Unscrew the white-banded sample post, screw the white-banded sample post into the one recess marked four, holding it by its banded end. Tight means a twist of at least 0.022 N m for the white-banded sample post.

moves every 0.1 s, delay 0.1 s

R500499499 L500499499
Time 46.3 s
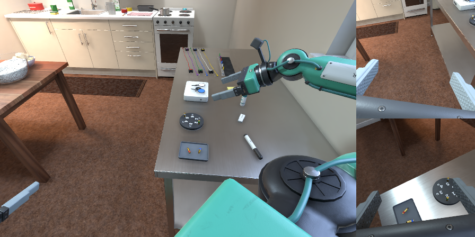C539 R535577384423553536543500590110e638544294 L405591309511539592592530476110e390639198

R497502503499502499500
R494506510497506496500
R490512518494509493500
R488517523493512492500
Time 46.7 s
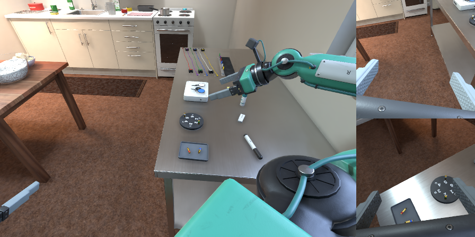C539 R533579387427557539548501588110e637541297 L405591309511539591592530476110e389639198

R487521523493513491500
R488522522493514491500 L500499498
R488524521494514491500e467465540
R488526520495514491500
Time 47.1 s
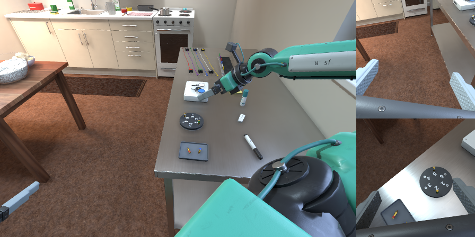C539 R528588398443570544564503577110e627523312 L405591309511539591592530476110e390639198

R489528519495515491500
R490530518495516491500
R490531517495515492500
R491533517496516492500
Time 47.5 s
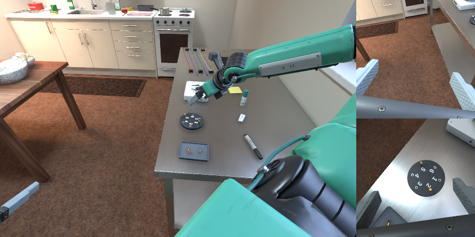C539 R523601406463580548579500562110e614517329 L405591309511539591592530476110e390639198

R492533516497516492500
R491532514498515492500e491566536
R491529511498513493500e496589528
R495520507499509495500e499609514
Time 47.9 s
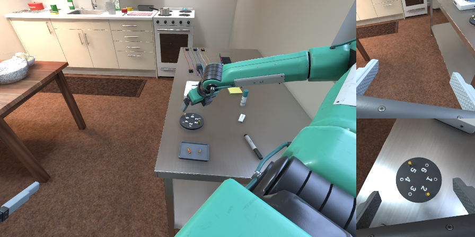C539 R519615413483585549590493543110e609538345 L405591309511539591592530476110e390639198

R500513504499507497500e498599503
R499508502500505498500
R498505500
hold
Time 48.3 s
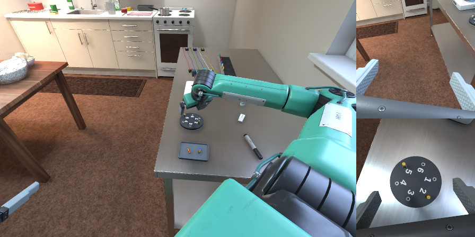C539 R518622415492587549593490534110e608574349 L405591309511539591592530476110e390639198

hold
R500499498500500500500
hold
hold
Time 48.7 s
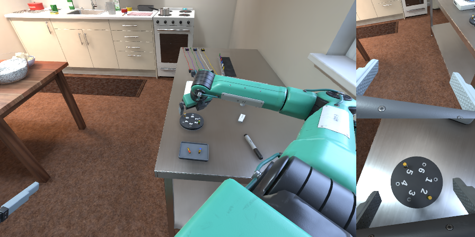C539 R518622415492587549593490534110e607576349 L405591309511539591592530476110e390639198

hold
hold
R501498498
R502497497
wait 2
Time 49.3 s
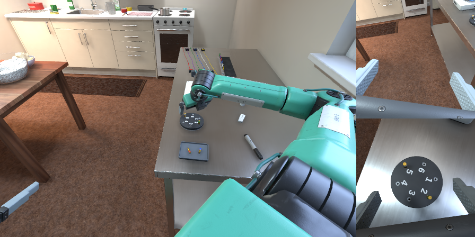C539 R518622415492587549593490534110e608576349 L405591309511539591592530476110e390639198

hold
R498501506495501499460
R494503512489502498460
R489505516486502498460
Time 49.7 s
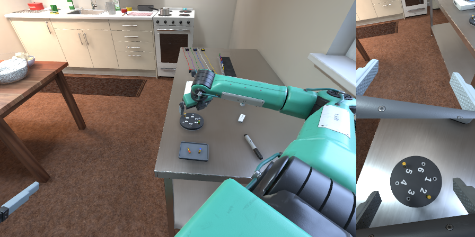C539 R519622416493588547594490534106e606578350 L405591309511539592592530476110e390639198

R488506516485501497460
R489507514485501497460
R490507514485501498475
R492510513485501498500
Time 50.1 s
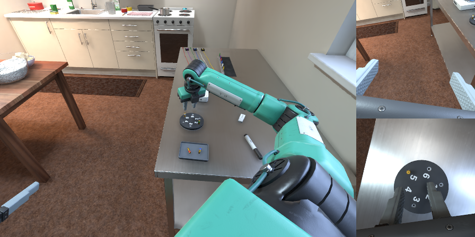C539 R514625423496597526594495534026e590594356 L405591309511539591592530476110e390639198

R493512511486502497500
R495513507488502497500
R497511503491504499500
R499507500495522500500e491499504
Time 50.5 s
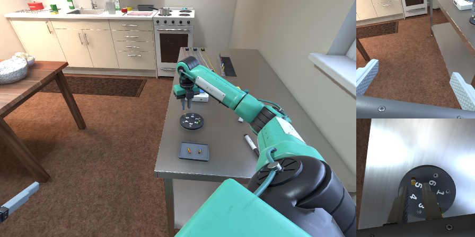C539 R511631427500600505594499533020e576598361 L406591309511539591592530476110e390639197

R500502498499541500500e497498502
R501500498501551500500
R500500498501553501500e497503500
R500501499500553501500e498500501
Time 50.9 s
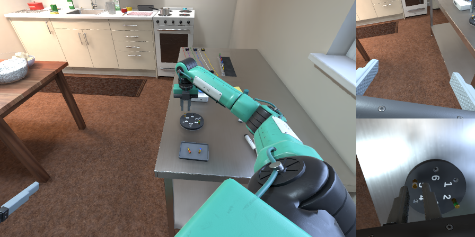C539 R511633428500600500599500484020e574598362 L406591309511539591592530476110e390639198

R500500499501553501500
R500500499501554500500
R500500499500553500500e496501501
R500500499500553501500
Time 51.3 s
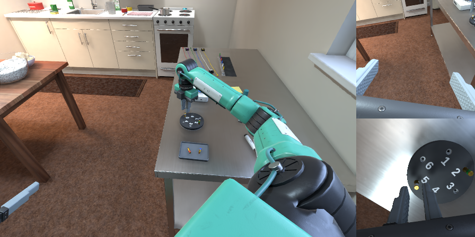C539 R511634428500600500559500419020e574600362 L406591309511539591592530476110e390639198

R500500499501554501500
R500501498500553501500
R500501498500550500500
R500500499500533500500
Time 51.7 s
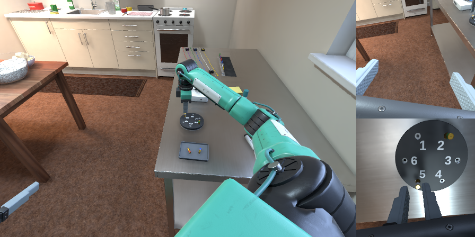C539 R510635428500600500487500401020e573602361 L406591309511539591592530476110e390639198

hold
hold
hold
hold
hold
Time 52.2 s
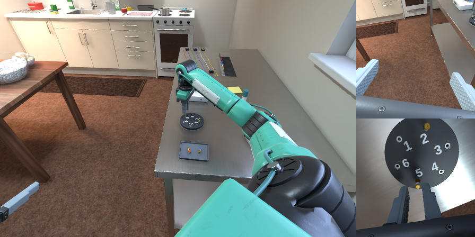C539 R510635428500600500459500409020e572603361 L406591309511539591592530476110e390639198

hold
R499498499
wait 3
R500502497500502500500
R500505496500504500500
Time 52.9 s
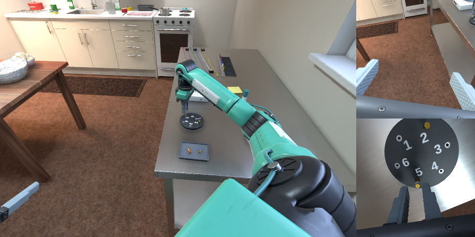C539 R510635428500600500459500409020e571603361 L406591309511539591592530476110e390639198

R500508496500505500500
R500508497500504500500
R500507498501504500500
R500505498501503500500
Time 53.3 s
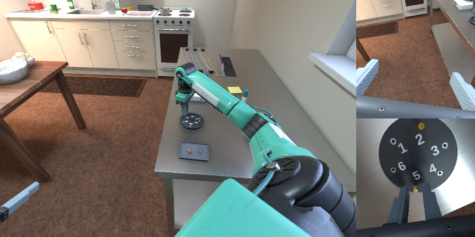C539 R510638427500600500454500411020e572605360 L406591309511539591592530476110e390639198

hold
R500500499
hold
hold
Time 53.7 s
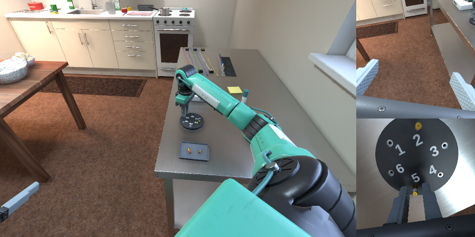C539 R510640427500600500451500413020e572605360 L406591309511539591592530476110e390639198

R500498498500500500486
hold
hold
hold
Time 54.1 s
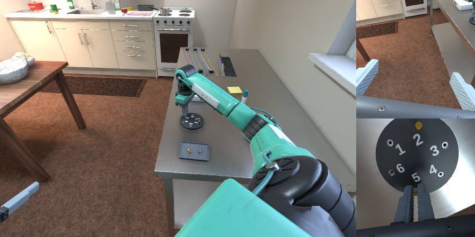C539 R510640427500600500451500413007e572605360 L406591309511539591592530476110e390639198

R500499499500497500500
R500499499500478500497
R500499499500457499504
R500499499500446499500
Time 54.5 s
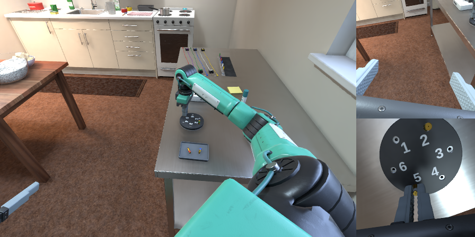C539 R510640427500600500471500404007e572605360 L406591309511539591592530476110e390639198

R500499498500444499500
R501499498500443500500
R501499498500444499500
R501499498500443499500e501494502
